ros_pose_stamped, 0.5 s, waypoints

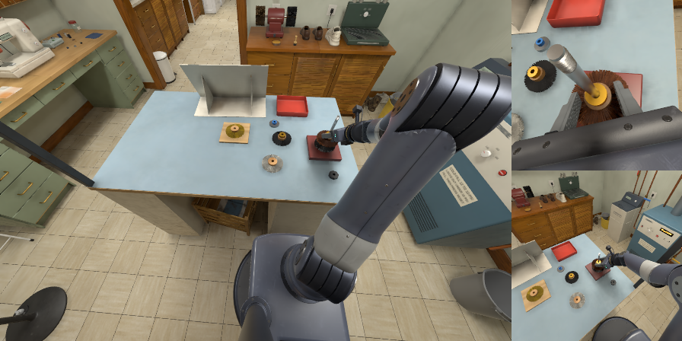R 596 -139 947, 65 27 -71, 37 -93 -1, 53. Base. Head 4 56. Camera 12 158 1492, 56 4 -83, 7 -100 0
pose: {position: {x: 0.5956, y: -0.1385, z: 0.9466}, orientation: {x: -0.908, y: -0.174, z: -0.372, w: 0.078}}
gripper: {position: 0.0529}
base: {forward: 0.0000, left: 0.0000, turn_left: 0.000}
head: {pan: 0.068, tilt: 0.978}

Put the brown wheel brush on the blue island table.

pose: {position: {x: 0.5971, y: -0.1382, z: 0.9438}, orientation: {x: -0.907, y: -0.174, z: -0.376, w: 0.078}}
gripper: {position: 0.0309}
base: {forward: 0.0001, left: 0.0000, turn_left: 0.000}
head: {pan: 0.067, tilt: 0.976}
